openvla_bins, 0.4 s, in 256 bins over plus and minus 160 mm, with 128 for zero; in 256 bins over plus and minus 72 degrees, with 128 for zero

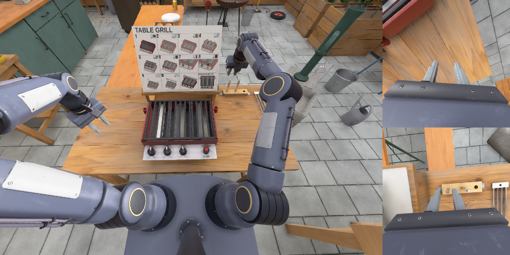R 244 -327 808, -1 21 98, 100 -2 2, 27. L -387 -5 584, 0 53 85, -54 71 -44, 37. Base. Camera 1505, 0 -53 -85

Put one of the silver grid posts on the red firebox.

130 143 152 128 128 128 63 128 128 128 128 128 128 86 128 128 128
